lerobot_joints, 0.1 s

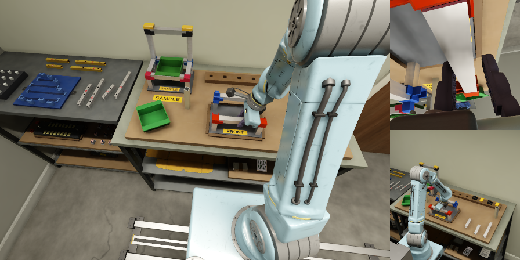R joints -18 23 -23 129 35 47 35, 436 62 115, 1 34 -94, -100 0 -1, 28. Torso joints 534. Base. Camera 10 192 658, 54 6 -84, 10 -99 0
{"j1.pos": -18.2, "j2.pos": 22.8, "j3.pos": -22.6, "j4.pos": 129.4, "j5.pos": 34.7, "j6.pos": 47.0, "j7.pos": 35.3, "grip.pos": 39, "t1.pos": 534.1, "forward.pos": 0.0, "left.pos": 0.0, "turn_left.pos": 0.0}

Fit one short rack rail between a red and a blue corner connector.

{"j1.pos": -18.4, "j2.pos": 22.5, "j3.pos": -22.8, "j4.pos": 129.2, "j5.pos": 34.1, "j6.pos": 47.4, "j7.pos": 35.7, "grip.pos": 47, "t1.pos": 534.1, "forward.pos": 0.0, "left.pos": -0.2, "turn_left.pos": 0.0}
